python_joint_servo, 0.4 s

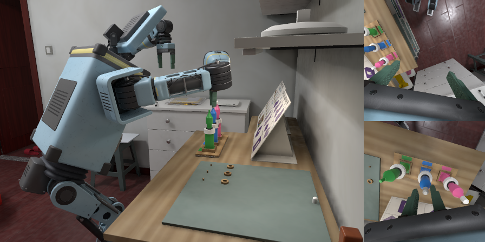R joints 131 35 -88 90 99 -98 83, 551 -183 224, 0 0 -100, 45 89 0, 28. L joints 146 24 -77 84 113 -115 68, 484 120 402, 0 0 -100, 0 100 0, 110. Torso joints 360. Base. Camera -384 -1179 476, 58 78 -24, 80 -60 -3
right.servo_j([2.285, 0.611, -1.538, 1.577, 1.726, -1.710, 1.445])
right.gripper.move(0.028)
left.servo_j([2.540, 0.426, -1.335, 1.472, 1.965, -2.002, 1.185])
left.gripper.move(0.110)
torso.move(0.360)
base.move(0.000, 0.000, 0.000)

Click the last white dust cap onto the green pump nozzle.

right.servo_j([2.330, 0.790, -1.549, 1.714, 1.739, -1.723, 1.402])
left.servo_j([2.545, 0.424, -1.334, 1.468, 1.966, -2.005, 1.184])
torso.move(0.359)
base.move(0.000, 0.000, -0.001)
